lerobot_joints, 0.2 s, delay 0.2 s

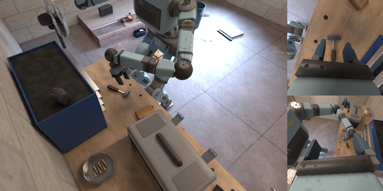R joints 73 22 -32 112 -70 75 -23, 448 -36 559, -18 92 -36, 95 26 19, 94. L joints 71 45 -80 105 -112 114 166, 551 304 133, -10 41 -90, 95 31 4, 50. Torso joints 363. Camera 902 957 924, -37 -48 -79, -79 61 0
{"right_j1.pos": 73.3, "right_j2.pos": 21.9, "right_j3.pos": -32.4, "right_j4.pos": 112.2, "right_j5.pos": -69.8, "right_j6.pos": 75.1, "right_j7.pos": -22.5, "right_grip.pos": 100, "left_j1.pos": 70.6, "left_j2.pos": 44.5, "left_j3.pos": -80.4, "left_j4.pos": 104.8, "left_j5.pos": -112.2, "left_j6.pos": 113.5, "left_j7.pos": 166.4, "left_grip.pos": 53, "t1.pos": 363.0}

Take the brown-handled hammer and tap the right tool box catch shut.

{"right_j1.pos": 73.3, "right_j2.pos": 21.9, "right_j3.pos": -32.4, "right_j4.pos": 112.1, "right_j5.pos": -69.8, "right_j6.pos": 75.1, "right_j7.pos": -22.5, "right_grip.pos": 100, "left_j1.pos": 73.6, "left_j2.pos": 42.1, "left_j3.pos": -86.0, "left_j4.pos": 99.0, "left_j5.pos": -106.9, "left_j6.pos": 109.3, "left_j7.pos": 171.1, "left_grip.pos": 53, "t1.pos": 362.8}
